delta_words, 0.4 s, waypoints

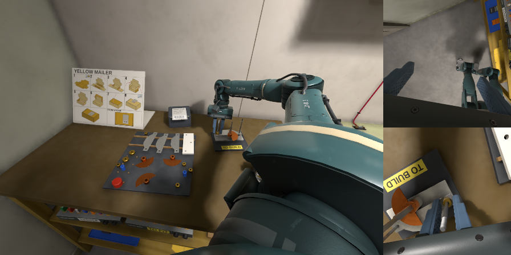R 126 450 573, -4 98 -21, -98 0 21, 21. L -559 140 -150, 0 100 0, 67 0 74, 110. Base. Head -48 37. Camera 499, 0 60 80, 100 0 0

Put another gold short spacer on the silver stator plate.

R left 5 up 80 near 7 tipaway 0 L right 0 B500500500
